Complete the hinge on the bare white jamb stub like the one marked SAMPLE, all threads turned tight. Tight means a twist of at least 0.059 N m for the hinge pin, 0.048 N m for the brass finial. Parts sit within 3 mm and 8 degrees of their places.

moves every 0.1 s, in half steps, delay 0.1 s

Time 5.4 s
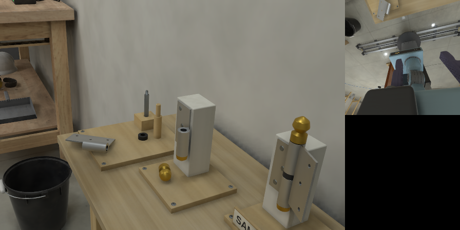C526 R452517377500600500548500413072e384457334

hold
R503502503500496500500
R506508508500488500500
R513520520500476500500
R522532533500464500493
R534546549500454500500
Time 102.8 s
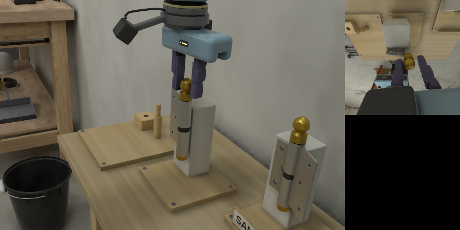C526 R507553384500600500573500432030e440477346

R495500488500392500500
R499500489500398500491
R502502492499434502500
R507500496499474502486
R504500501
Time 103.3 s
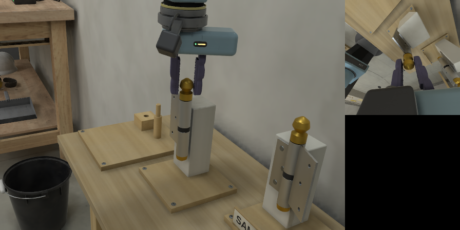C526 R507554382500600500600500505021e442478339

hold
hold
hold
R500500500500500500490
hold
hold
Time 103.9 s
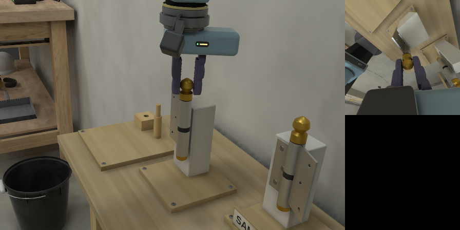C526 R507554382500600499600500506020e443478339

R499500502500506500500
R501500504500540500500
R502500509501580498500
R504500509501602498500
R506500510501606498500
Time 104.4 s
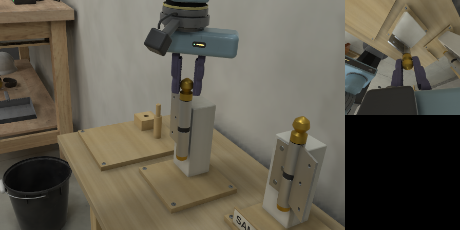C526 R507554382500600500597500476020e442478341

R506500508498608499500
R509500507498608499500
R510500503499610498500
R512500501499614498500
R513500499498614499500
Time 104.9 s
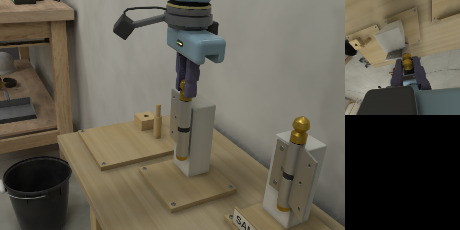C526 R508554384500600500531500405020e440478349

R511500497498612499500
R510500494499610498500e497504518
R510500492498614499500e497504518
R509500490500612500500
R505500489498610499500
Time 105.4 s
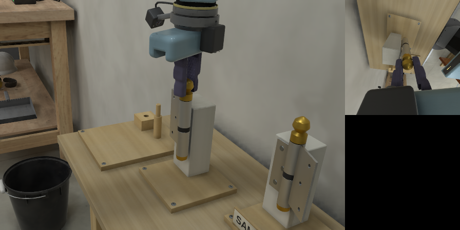C526 R511554384500600500432500426020e439479355

R503500488498610499500
R502500486498610499500
R499500487500612500500
R497500487501610498500
R495500488499610498500
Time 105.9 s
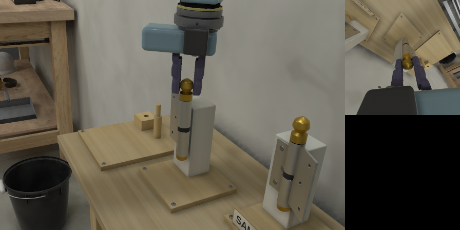C526 R512554382500600500402499521020e437480362

R493500488498612499500
R492500490498594499500
R493500494498568499500e490498512
R495500495500552500500e492498506
R497500497501548498500
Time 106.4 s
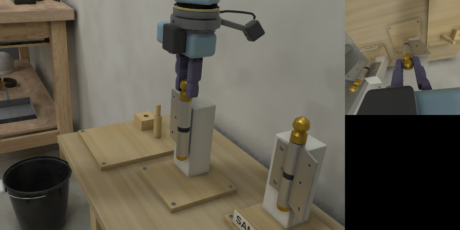C526 R511554380500600500454500589020e434480367

R497500497499548498500
R497500497500546500500
R496500499500546500500
R496500499500546500500e491510526
R496498499500534500500
